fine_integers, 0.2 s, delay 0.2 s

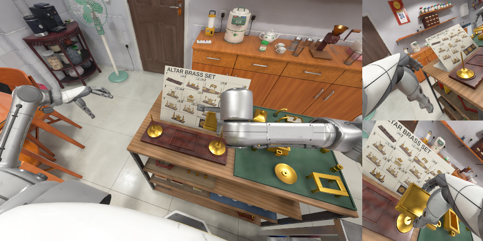R 522 -14 197, 1 0 -100, 100 -2 1, 84, tips 10 -1 134, 26 100 135, 7 100 135, -11 47 60. L 466 524 177, 25 -38 -89, -88 30 -37, 104, tips 9 10 133, 25 -112 135, 6 -113 135, -11 -113 131. Base. Camera 128 25 651, 60 19 -78, 30 -95 0
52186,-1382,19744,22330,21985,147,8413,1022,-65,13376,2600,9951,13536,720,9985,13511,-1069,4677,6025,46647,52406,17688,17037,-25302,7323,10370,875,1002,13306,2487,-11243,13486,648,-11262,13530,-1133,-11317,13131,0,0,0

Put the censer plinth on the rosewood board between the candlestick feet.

51062,8710,19190,22306,22003,204,6954,922,2738,13276,2499,8655,13640,615,8690,13416,-1067,4607,6058,46621,52426,17693,17034,-25303,7342,10370,875,1002,13306,2487,-11243,13486,648,-11262,13530,-1133,-11317,13131,-1,4,0
